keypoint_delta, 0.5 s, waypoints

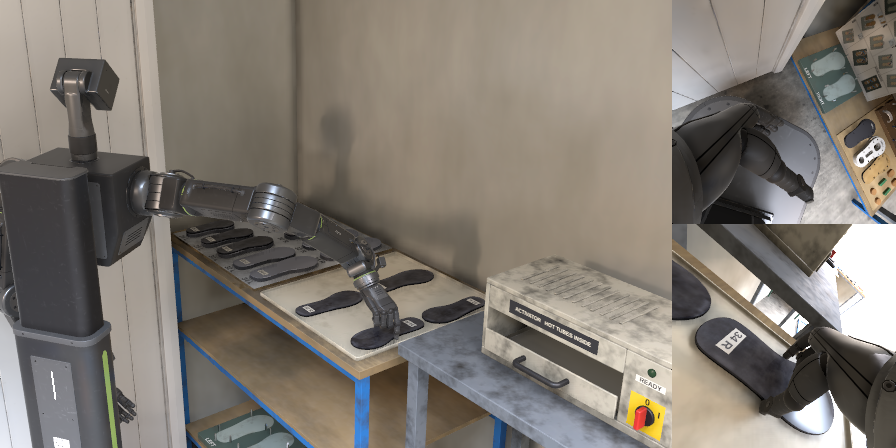R 126 949 1753, 7 100 3, 59 -2 -81, 43, tips 12 0 104, 12 74 106, 5 37 57, -8 34 51, -17 33 46. L -582 1334 1983, 82 48 -30, 21 -75 -63, 81, tips 13 10 103, 18 -89 104, 3 -90 105, -10 -90 102, -24 -88 86. Base. Camera 1804, 0 36 93, 100 0 0

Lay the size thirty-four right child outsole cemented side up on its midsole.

R500485500514501480488500515t502523500i501483500m500500497r500500497l500500497 L500500500500500500500500500t500500500r500500500l500500500 B500500500
